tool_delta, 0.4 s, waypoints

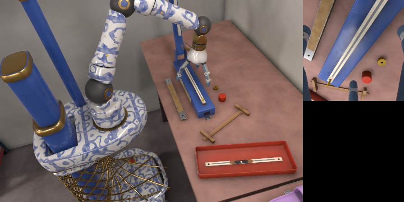R 90 778 911, -15 99 -3, 96 16 22, 142, tips 0 -81 147, 71 41 147, -71 41 147. Camera 1662, -10 71 70, 99 15 0

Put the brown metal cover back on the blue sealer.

R496470504501501499481t500513500i489493500m511494500
